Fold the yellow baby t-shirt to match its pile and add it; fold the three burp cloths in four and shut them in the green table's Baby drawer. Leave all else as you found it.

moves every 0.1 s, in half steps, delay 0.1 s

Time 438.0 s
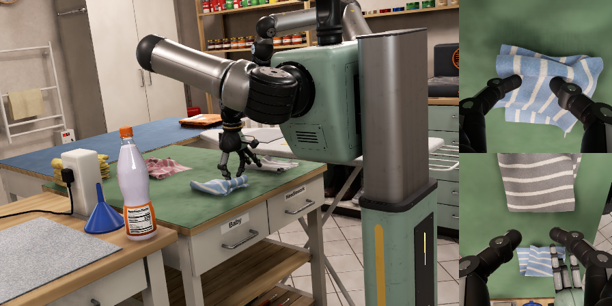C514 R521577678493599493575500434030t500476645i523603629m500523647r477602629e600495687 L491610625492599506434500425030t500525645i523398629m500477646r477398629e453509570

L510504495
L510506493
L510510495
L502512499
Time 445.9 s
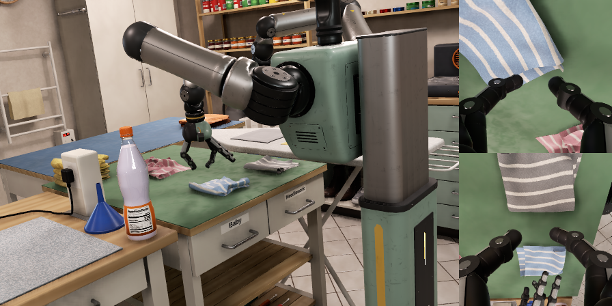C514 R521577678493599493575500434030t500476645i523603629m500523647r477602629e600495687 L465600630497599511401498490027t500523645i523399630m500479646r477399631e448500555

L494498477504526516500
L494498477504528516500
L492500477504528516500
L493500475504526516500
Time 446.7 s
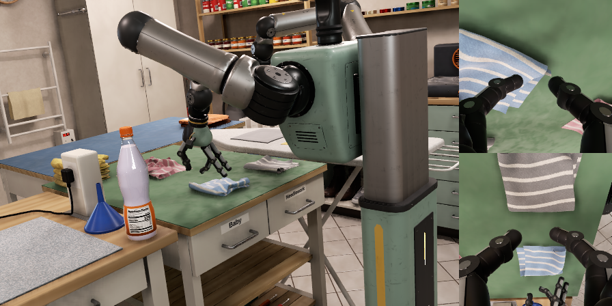C514 R521577678493599493575500434030t500476645i523603629m500523647r477602629e600495687 L462600621481596521407475528027t500523645i523399630m500479646r477399631e448495548

L496498472504526516500
L498498472504528516500
L498498472504526516500
L498500472504524514500
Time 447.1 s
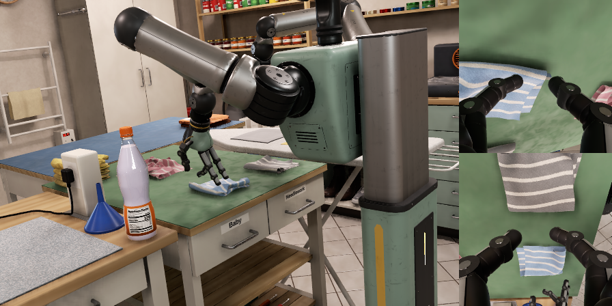C514 R521577678493599493575500434030t500476645i523603629m500523647r477602629e600495687 L461600616474592528419463546027t500523645i523399630m500479646r477399631e447493542

L498500477504522514500
L499500481503518511500
L500500485502512507500e490514485
Le491514489
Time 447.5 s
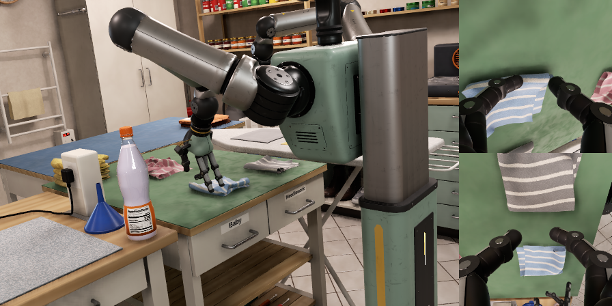C514 R521577678493599493575500434030t500476645i523603629m500523647r477602629e600495687 L460601611470588536433454558027t500523645i523399630m500479646r477399631e445495536

L501498496500502500500
L501498498
hold
hold
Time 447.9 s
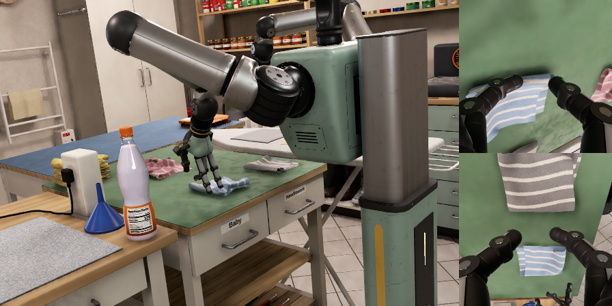C514 R521577678493599493575500434030t500476645i523603629m500523647r477602629e600495687 L460601610470588537434453559027t500523645i523399630m500479646r477399631e445495535

hold
B497500500
B487500500
B474499499
B462499499
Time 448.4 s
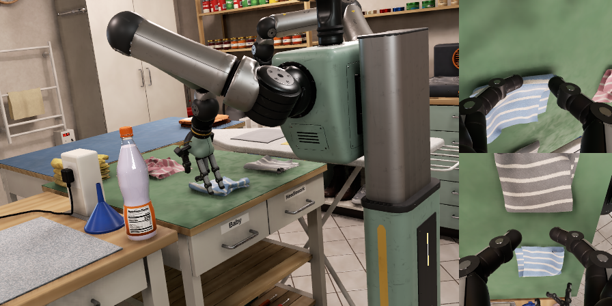C514 R523577677493599492575500434030t500476645i523603629m500523647r477602629e602495686 L462601608471589536434454559027t500523645i523399630m500479646r477399631e446495533

B451498499
B443498499
B440498498
B440498498
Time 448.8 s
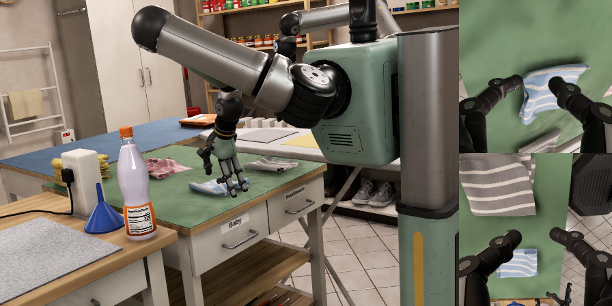C514 R542576662493599493575501433030t500476645i523603629m500523647r477602629e619495673 L481600594470588537434453559027t500523645i523399630m500479646r477399631e462495521

B441498498
B446499499
B454499499
B466499499
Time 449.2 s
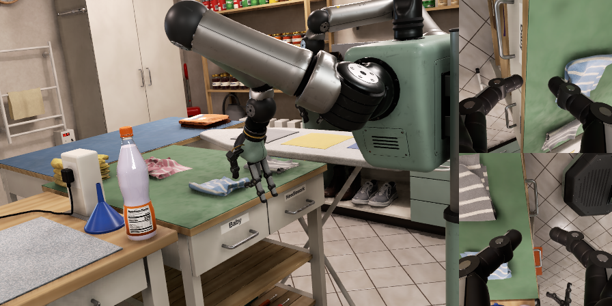C514 R563576644493599493574501433030t500476645i523603629m500523647r477602629e642495653 L502600577470588537434453559027t500523645i523399630m500479646r477399631e485495502

B478499499
hold
hold
hold
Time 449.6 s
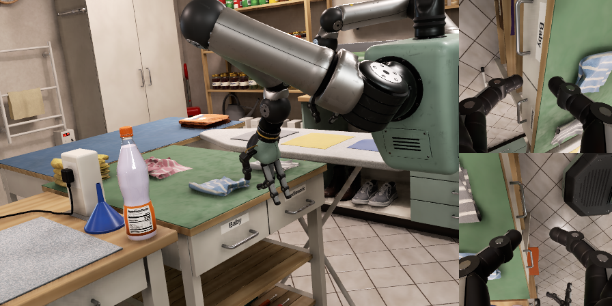C514 R568577641493599493574501433030t500476645i523603629m500523647r477602629e646495649 L506600574471588537434453559027t500523645i523399630m500479646r477399631e490496499

hold
hold
hold
hold
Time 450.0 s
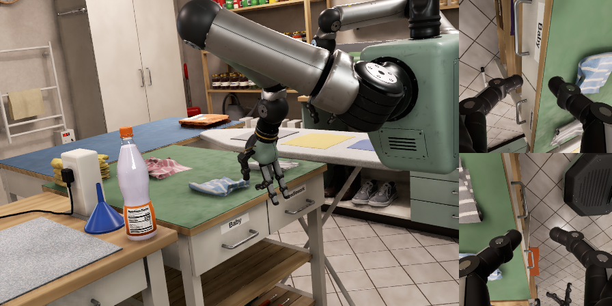C514 R567577641493599493574501433030t500476645i523603629m500523647r477602629e647495650 L506601574471588537434453559027t500523645i523399630m500479646r477399631e490495499

hold
hold
hold
L506512493503500503500
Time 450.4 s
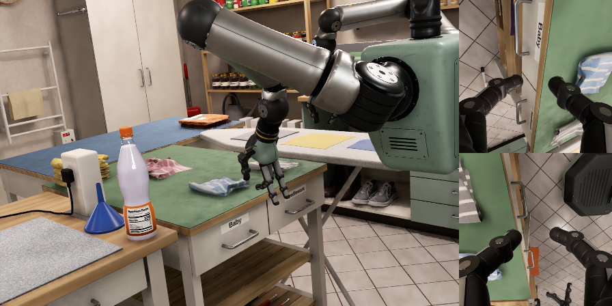C514 R567577642493599493574500433030t500476645i523603629m500523647r477602629e646495649 L505601574471588537434454559027t500523645i523399630m500479646r477399631e490495499

L510526488507500506500
L511542484510500509500e478552519
L511554484513500512500e470572525
L508558486515500513500e471584523
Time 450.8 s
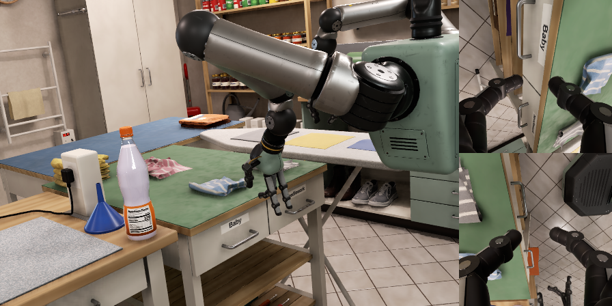C514 R567577641493599493574501433030t500476645i523603629m500523647r477602629e647495649 L507608572466584542437447557027t500523645i523399630m500479646r477399631e487501502

L505556489515502513500e475588520
L505558491515502513500e477596508
L504554495514502510500e477598493
L501548498512502508500e480590463
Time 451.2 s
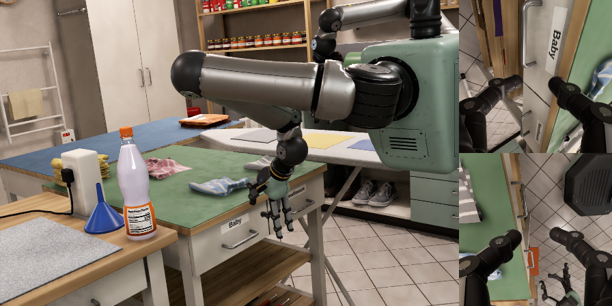C514 R567577642493599493574500433030t500476645i523603629m500523647r477602629e647495650 L508621570459576551443436551027t500523645i523399630m500479646r477399631e482520506

L498538499511502505500e483568443
L498534499509504505500e487548432
L499530502509504505500e491526443
L497524503510502503500e495500474
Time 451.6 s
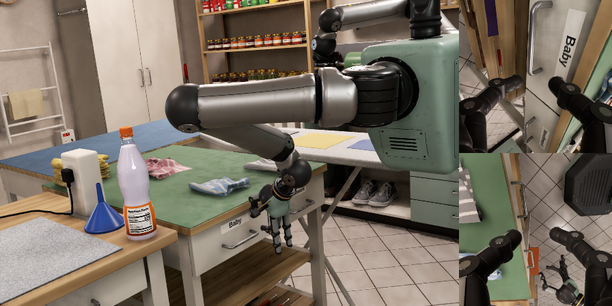C514 R567577641493599493574500433030t500476645i523603629m500523647r477602629e647495649 L507631570457570557447429547027t500523645i523399630m500479646r477399631e478537494

Re496500501 L494520507508504502500e502484509
Re494500500 L495518511508504502500e500514500
L490518514509504505500e500550479
L480524511507502504500e500548485
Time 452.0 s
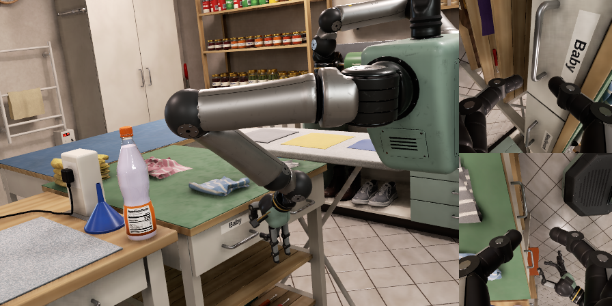C514 R567577642493599493574500433030t500476645i523603629m500523647r477602629e646495650 L505637572456566561450426545027t500523645i523399630m500479646r477399631e478542492

L477524514507502504500e504532501
L484520518e502528501
L490514514e502520494
L494504507e499510496
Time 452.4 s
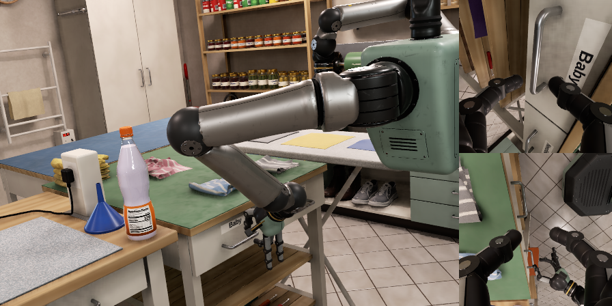C514 R567577641493599493574500433030t500476645i523603629m500523647r477602629e647495649 L501641575455564563452424543027t500523645i523399630m500479646r477399631e478548491

Le501504498
hold
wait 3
L504500499
hold
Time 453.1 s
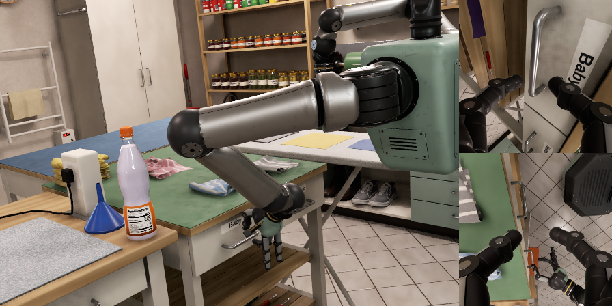C514 R567577641493599493574500433030t500476645i523603629m500523647r477602629e647495650 L501641576455564563452424543027t500523645i523399630m500479646r477399631e478548491

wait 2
L501500498
L498502499e500510494
L498504501e501514490
L498504501e501516490
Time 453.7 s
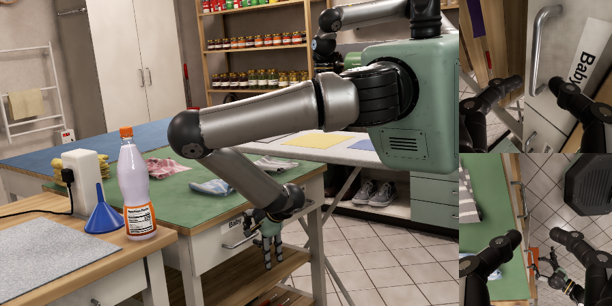C514 R567577641493599493574500433030t500476645i523603629m500523647r477602629e647495650 L501642576455564563452424543027t500523645i523399630m500479646r477399631e479549491

L497506503e501518488
L495506503e501518488
L493506504502500501500e503518490
L494506505e503516490
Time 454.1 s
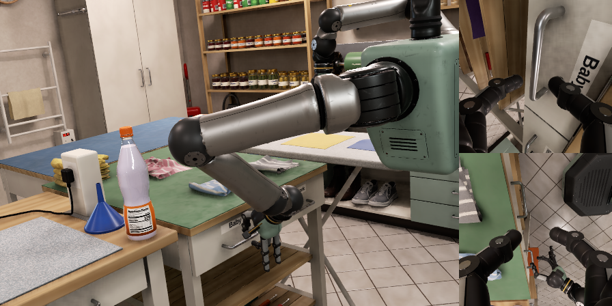C514 R567577641493599493574500433030t500476645i523603629m500523647r477602629e647495650 L500643577455564563452424543027t500523645i523399630m500479646r477399631e479552488

L495506503e502514492
L495506503e503514490
L494504505e503514490
L495506503e503514490
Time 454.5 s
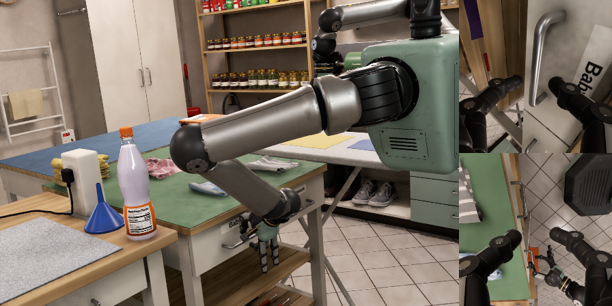C514 R567577641493599493574500433030t500476645i523603629m500523647r477602629e647495650 L498645578455563563452423542027t500523645i523399630m500479646r477399631e480556486

L495506503e503514490
L495506503e503514488
L498504501e504516493
L499502502e504514495
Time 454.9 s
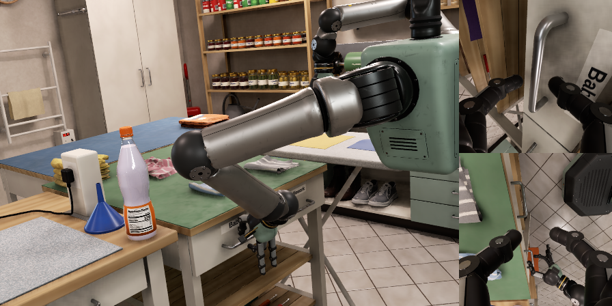C514 R567577641493599493574500433030t500476645i523603629m500523647r477602629e647495650 L496647579455563563452423542027t500523645i523399630m500479646r477399631e480559483

Le502508494
hold
hold
Lr500498498
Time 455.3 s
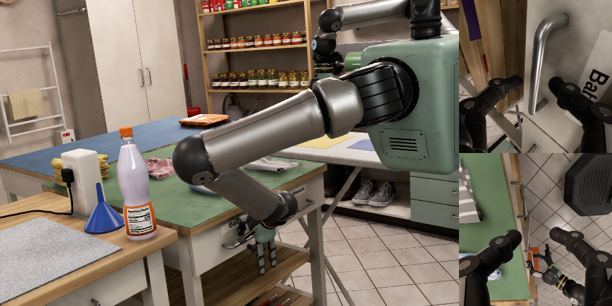C514 R567577641493599493574500433030t500476645i523603629m500523647r477602629e647495649 L496647580455563563452423542027t500523645i523399630m500479646r477400631e481560483

Lt500496500m500503500
Lt500495500m500504500
Lt500495500
Lt500495500m500504500
Lt500495500m500504500
Lt500495500m500504500
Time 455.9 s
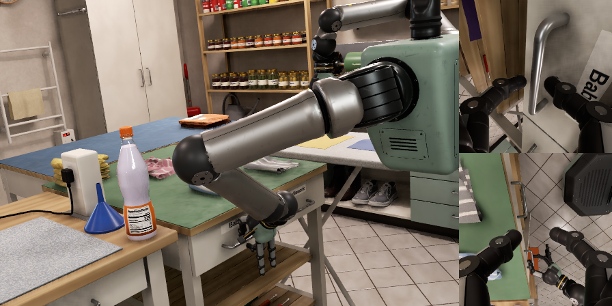C514 R567577641493599493574500433030t500476645i523603629m500523647r477602629e647495649 L496647580455563563452423542016t500517645i523399630m500484646r477400631e481560483

Lt500495500m500504500
Lt500495500m500504500
Lt500495500m500504500
Lt500499500m500504500
Lt500499500m500501500
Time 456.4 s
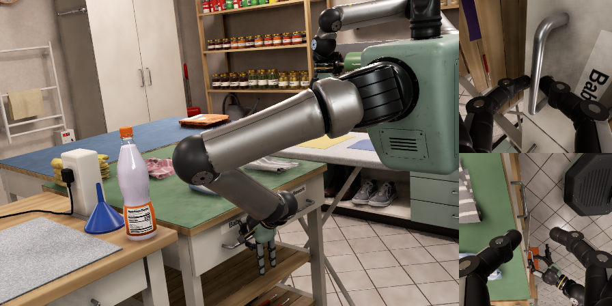C514 R567577641493599493574500433030t500476645i523603629m500523647r477602629e647495649 L496647580455563563452423542007t500513645i523399630m500488647r477400631e481560483

Lt500489495i500501500m500515493r500499499
Lt500480489i500503503m500528484r500502502
Lt500474485i500506505m500535477r500505504
Li500506505r500507505
Lt500476487i500507505m500534478r500507505
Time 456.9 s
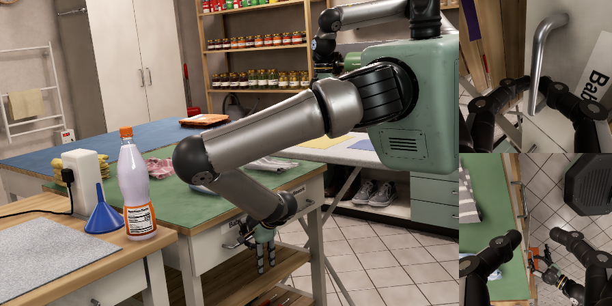C514 R567577642493599493574500433030t500476645i523603629m500523647r477602629e647495649 L496647580455563563452423542002t500510644i523404635m500490645r477405635e481560483

Lt500477487i500506504r500507505
Li500504503r500507504
Lt500478488i500505503r500507504
hold
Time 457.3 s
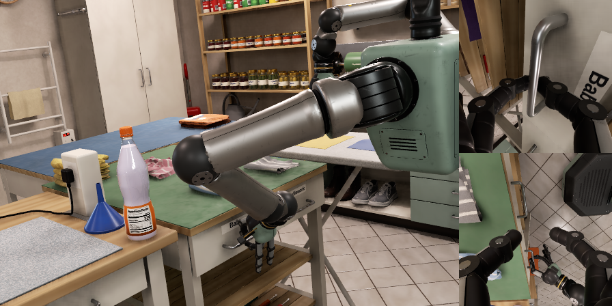C514 R567577642493599493574500433030t500476645i523603629m500523647r477602629e647495649 L496648580455563563452423543000t500505642i523410639m500493645r477413641e481560483

Lt500482490i500502501m500533478r500506503
Lt500487494i500503502m500526484r500506503
L506494495t500509505i500498499m500497502r500499500
L511496491502502501500t500505504i500484488r500479486e502506492
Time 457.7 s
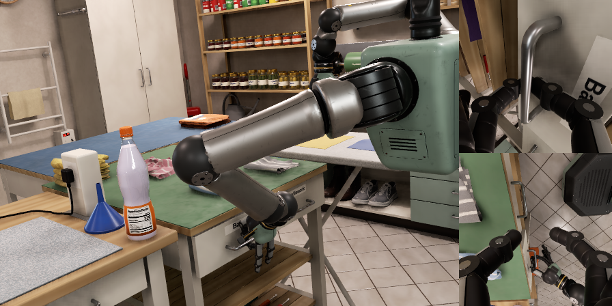C514 R567577641493599493574500433030t500476645i523603629m500523647r477602629e647495649 L496647580455563563452423542000t500502641i523414641m500493646r477419644e481560483

L512496489t500502501i500484488m500506497r500480486e503506484
L509498492501502498500t500490495i500492494m500523488r500490492e501502490
L503498497t500481489i500501501m500535478r500503502
Lt500480487i500506505m500536475r500506505
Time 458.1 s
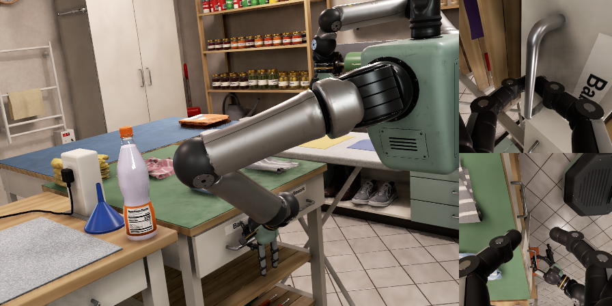C514 R567577641493599493574500433030t500476645i523603629m500523647r477602629e647495650 L497648578456563564452423543000t500504642i523401633m500494646r477403633e481561481

Lt500481488i500507505m500534476r500507505
Li500507505m500534476r500507504
L506498495t500483490r500507504
L512498489502502499500i500506504r500507504e503508488
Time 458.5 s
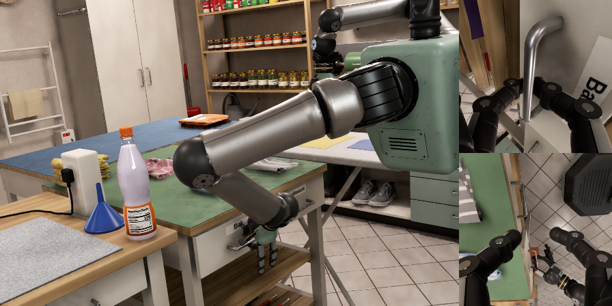C514 R567577641493599493574500433030t500476645i523603629m500523647r477602629e647495649 L497648578456563564452423543000t500502641i523408638m500494646r477410639e481561481

L520498481503504497500i500506504r500506503e505514474
L528498475503506497500m500536475r500506503e508520465
L531496472503506497500t500482489r500505503e512524460
L534496470505508497500r500504502e515524456
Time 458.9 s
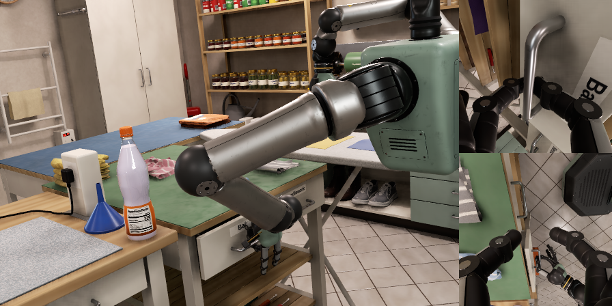C514 R567577641493599493574500433030t500476645i523603629m500523647r477602629e647495649 L502648574460563567452423543000t500502642i523414642m500493647r477418643e483565474

L533498472506508495500m500537474r500504502e515522454
L533498472506506495500r500503502e515520454
L534496470505506497500e517520455
L534496470505508497500e517514457
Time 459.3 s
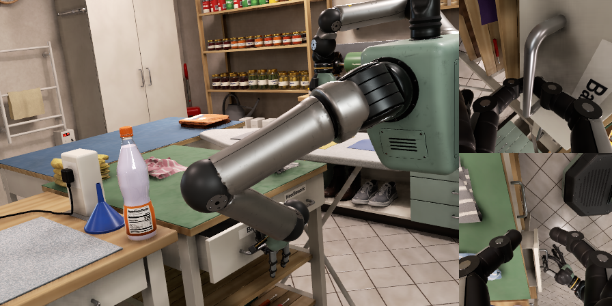C514 R567577641493599493574500433030t500476645i523603629m500523647r477602629e647495649 L508648569465561571452423543000t500502642i523415642m500493647r477421645e486570465

L531498472506508495500
L531498472506508495500r500501500
L534498470504508495500e516506465
L534496470504506495500e517506461
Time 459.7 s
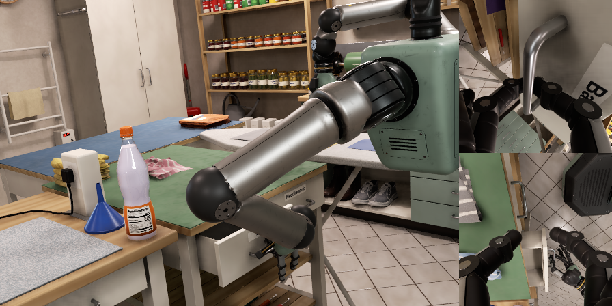C514 R567577641493599493574500433030t500476645i523603629m500523647r477602629e647495649 L514648564471560575452423543000t500502642i523415642m500493647r477422645e488570459

L534496470505506497500
L531496472505508497500
L531498472506508495500
L533498472506508495500
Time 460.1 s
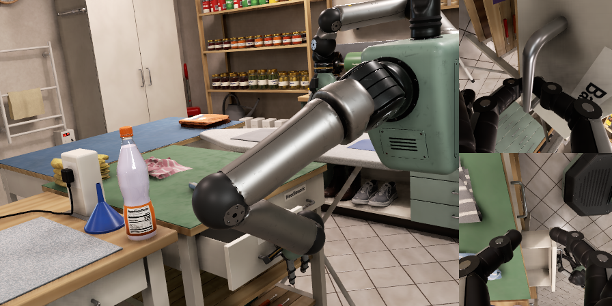C514 R567577641493599493574500433030t500476645i523603629m500523647r477602629e647495650 L520648558476558578452423543000t500502642i523415642m500492647r477423645e492571452

L531496472503508497500e515498469
L529496473503506497500e516498467
L525496478503506497500
L520496483503504497500
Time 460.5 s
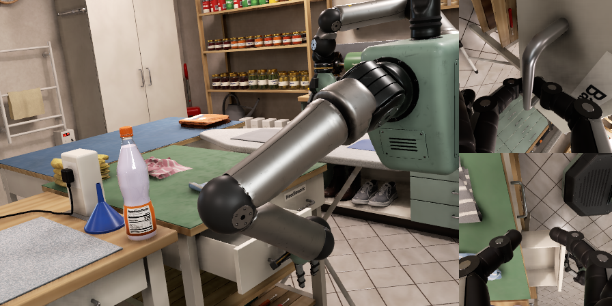C514 R567577641493599493574500433030t500476645i523603629m500523647r477602629e646495649 L527648552482556581452423543000t500502642i523415642m500492647r477423645e495571445

L514498487t500484491m500534477
Lt500482489m500537474
hold
hold
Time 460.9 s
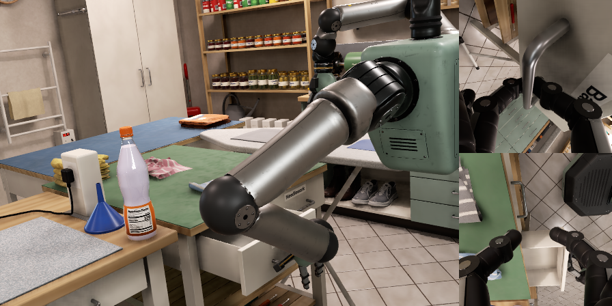C514 R567577641493599493574500433030t500476645i523603629m500523647r477602629e646495650 L528648551483556581452423543000t500502642i523415642m500492647r477423645e496571445

L505496497
L506496495500502500500
L509496492502502499500
L511496491
L511496491
L511496491500502500500
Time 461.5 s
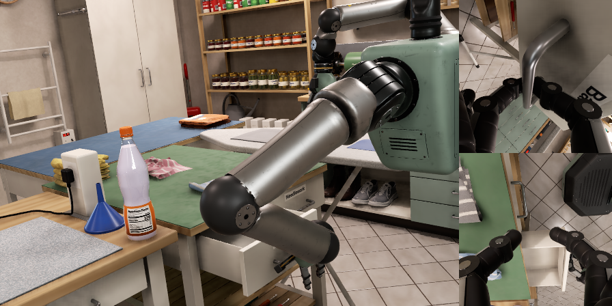C514 R567577641493599493574500433030t500476645i523603629m500523647r477602629e646495650 L529648550484555582452423542000t500502642i523415642m500492647r477423645e496571444

L511496491501502498500
L513496491501502498500
L514496489
L512496489
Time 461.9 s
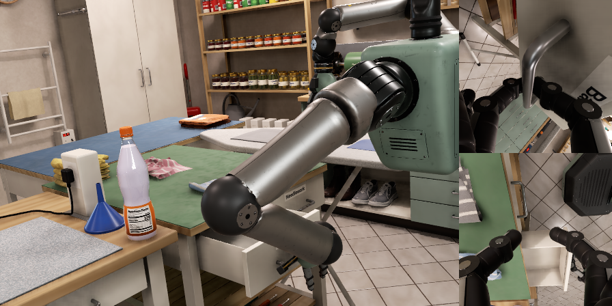C514 R567577641493599493574500433030t500476645i523603629m500523647r477602629e646495650 L531648549485555582452423543000t500502642i523415642m500492647r477423645e496571443

L511496491502502499500
L511496491
L511496491
L511496491500502500500
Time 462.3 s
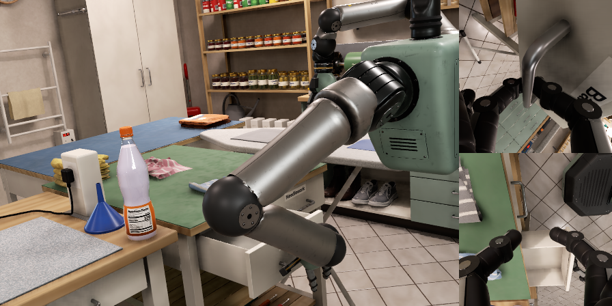C514 R567577641493599493574500433030t500476645i523603629m500523647r477602629e646495650 L533648547487554583452423542000t500502642i523415642m500492647r477423645e497571441

L511496491501502498500e506496487
L511496491e509498484
L514496489
L514496489502502501500
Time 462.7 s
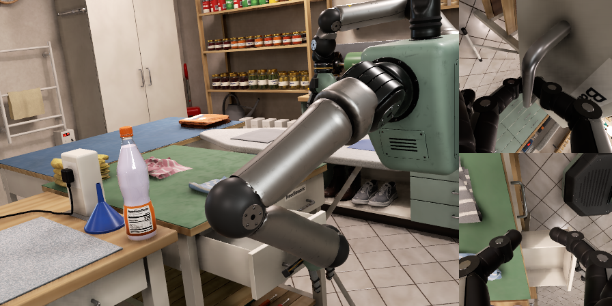C514 R567577641493599493574500433030t500476645i523603629m500523647r477602629e646495649 L535648545488554583452424543000t500502642i523415642m500492647r477423645e499571439

L511496491
L510496493501502498500
L511496491501502498500
L511496491
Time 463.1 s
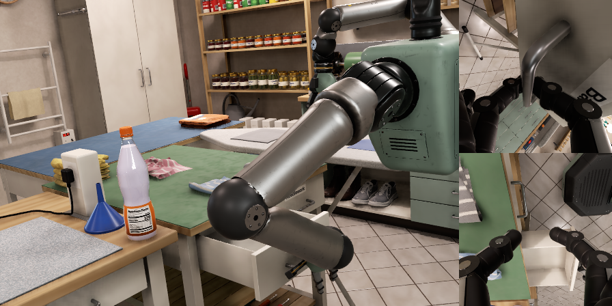C514 R567577641493599493574500433030t500476645i523603629m500523647r477602629e646495649 L536648544489554584452423543000t500502642i523415642m500492647r477423645e499571438

L511496491501502498500
L511496491
L511496491502502501500
L511496491502502501500
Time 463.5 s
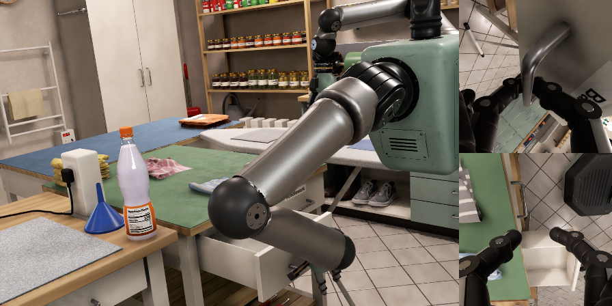C514 R567577641493599493574500433030t500476645i523603629m500523647r477602629e646495649 L538648542491553584452424543000t500502642i523415642m500492647r477423645e500570437

L511496491
L514496489501502498500
L514496489
L511496491
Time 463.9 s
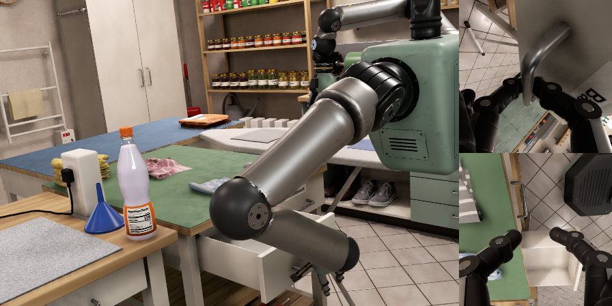C514 R567577641493599493574500433030t500476645i523603629m500523647r477602629e646495649 L540648540492552585452423543000t500502642i523415642m500492647r477423645e500570437

L511496491502502499500
L511496491
L511496491
L511496491
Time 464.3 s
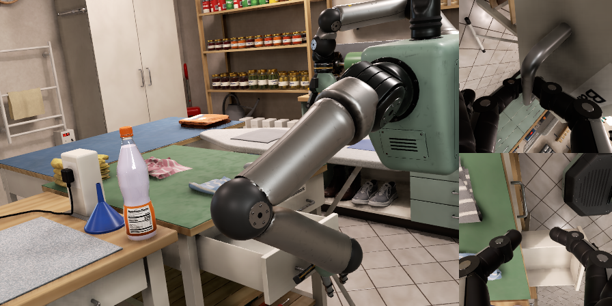C514 R567577641493599493574500433030t500476645i523603629m500523647r477602629e646495649 L542648539493551585452423542000t500502642i523415642m500492647r477423645e501570436

L513496491501502498500
L513496491
L511496491
L511496491501502498500
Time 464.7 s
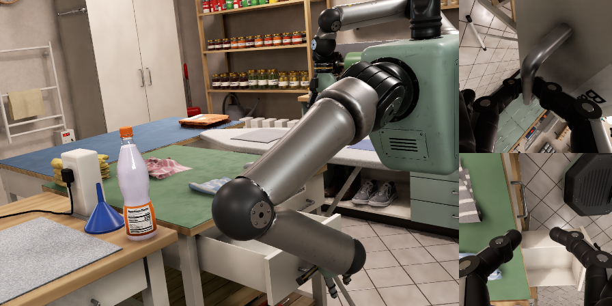C514 R567577641493599493574500433030t500476645i523603629m500523647r477602629e646495649 L544648537494551586452423543000t500502642i523415642m500492647r477423645e501570435

L511496491e508494488
L511496491502502501500
L514496489
L511496491
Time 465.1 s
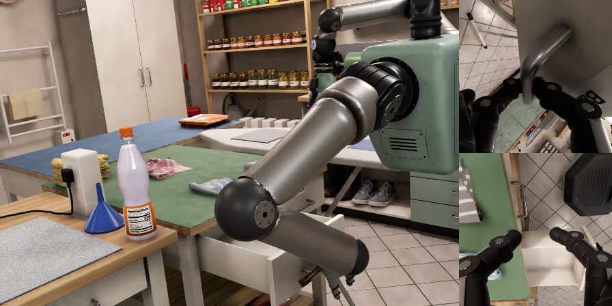C514 R567577641493599493574500433030t500476645i523603629m500523647r477602629e646495650 L545648535495551586452423543000t500502642i523415642m500492647r477423645e503569433

L508496494501502498500
hold
hold
Lt500489494i500494496m500528483r500491496
